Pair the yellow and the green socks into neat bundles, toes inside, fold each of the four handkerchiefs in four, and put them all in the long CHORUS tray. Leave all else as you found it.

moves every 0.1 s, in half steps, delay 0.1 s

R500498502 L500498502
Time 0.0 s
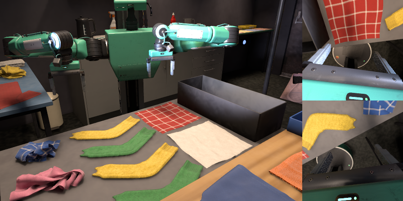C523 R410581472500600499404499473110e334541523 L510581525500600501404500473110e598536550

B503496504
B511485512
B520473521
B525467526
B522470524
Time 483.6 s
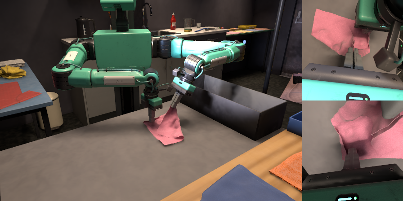C523 R498624482500600500556500417000e405566482 L521607484455588484451491587002e612557559

hold
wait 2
R496498501
hold
R496498501
hold
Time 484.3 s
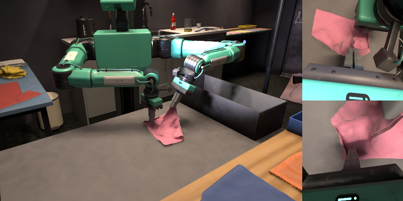C523 R497623482500600500556500417000e405566482 L521607484455588484451491587002e612557559

hold
R498498502505500503500
R498500502509500506500
R498502500514500512500
R496504501519500513500
R498504500521500515500
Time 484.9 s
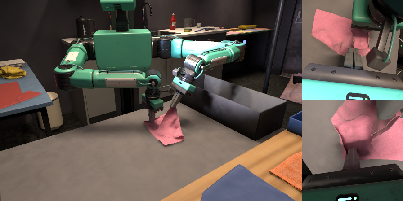C523 R497624482494599508556510418000e407567482 L521607484455588484451491587002e612557559

R498502500523500514500
R498500502523500516500
R496502503521500515500
R494502509512500510500
R489500516
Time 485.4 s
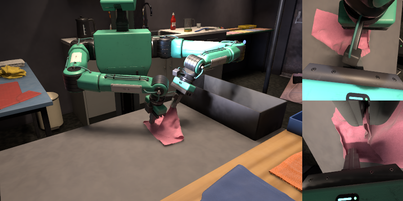C523 R497625482482594528553533422000e415570484 L522607484455588484451491587002e612557559

R485498521
R485498519
R485498517495500497500
R487498517491500494500
R487496519486500488500e470492493
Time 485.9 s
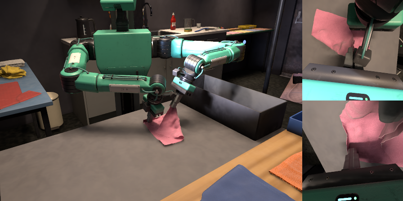C523 R494625487482595526553532421000e412570484 L521607484455588484451491587002e612557559

R489498516481500485500e462486492
R490498514479500485500e464490494
R492500512479500485500e467496496
R494500509481500485500
R495502507483500487500
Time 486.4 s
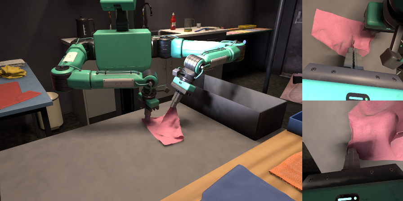C523 R492625490495600507556509417000e402568482 L521607484455588484451491587002e612557559

R495500505486502492500
R497500505491500495500
R498500502495500497500
R498500502
hold
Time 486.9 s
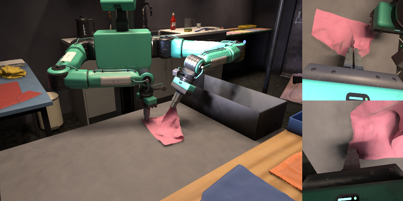C523 R491626491500600500556500417000e399568482 L521607484455588484451491587002e612557559

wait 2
R498502500
R498508500
R498510502
R498510502
R498506502
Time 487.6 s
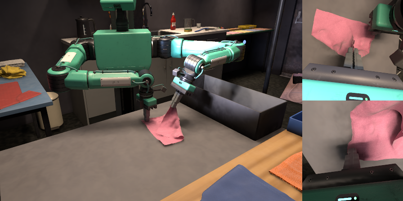C523 R491627491500600500556500417000e399569482 L521607484455588484451491587002e612557559

R498506502
hold
R498504502
hold
hold
R498502502
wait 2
R496484501
R492464499
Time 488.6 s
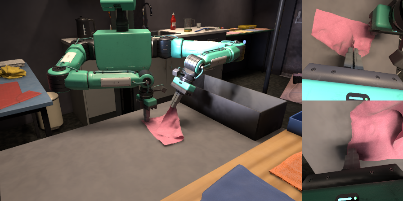C523 R491627491500600500556500417000e399569482 L521607484455588484451491587002e612557559

R479446496501504496500
R460442491503510495500
R440452482503514495500
R427468478503512495500
R422480473503512493500
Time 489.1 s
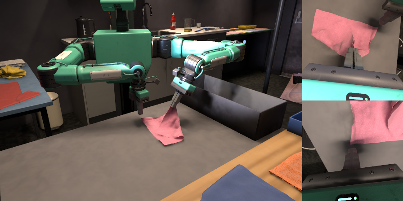C523 R482616488503600502550500413000e390564481 L521607484455588484451491587002e612557559

R421486469503514493500e411496512
R423492465503516495500
R426496462503514495500
R433500463502514498500
R441500466502512498500
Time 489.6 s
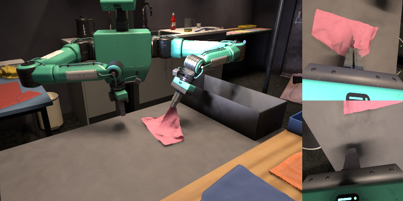C523 R462613480509600504539500408000e367564485 L521607484455588484451491587002e612557559

R455498473502510498500
R468498481500508498500
hold
R494500499
hold
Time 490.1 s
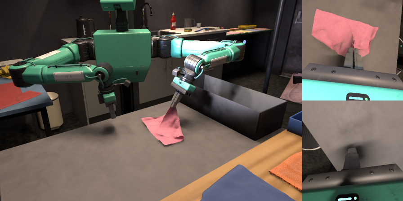C523 R454613474510599503532500405000e357565488 L521607484455588484451491587002e612557559

hold
R505498503500506500534 L504502501502500498500
R512496508500514502500 L511506502503500493500
R518496511500522502500 L517510505505498491500
R521496515501528504500 L521512504506498489500
R523498516501530504500 L523514506506498487500
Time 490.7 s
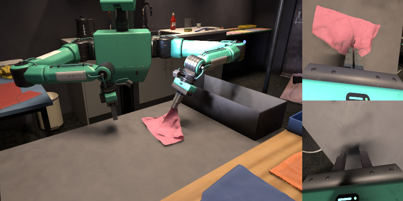C523 R457613476509600502521500402034e360564487 L524608484459590486450491586002e612557558

R525498516501530504500e527492489 L523514506505498485500
R523498514498532502500 L523514506505496485500e497494492
R523496514498530502500 L523512504506496487500e496494491
R521494515500528502500 L519510505506498489500
R519500513501524504500 L517514505506498489500
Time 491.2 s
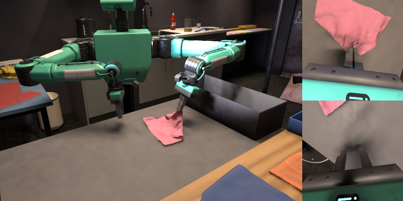C523 R462613479507600500496500400034e366562485 L530612485470595489447493585002e611556558

R514498510500518502500 L513508502505498491500
R509498506500512502500 L509504503
R503496506500506500500
L500500502500500498500
hold
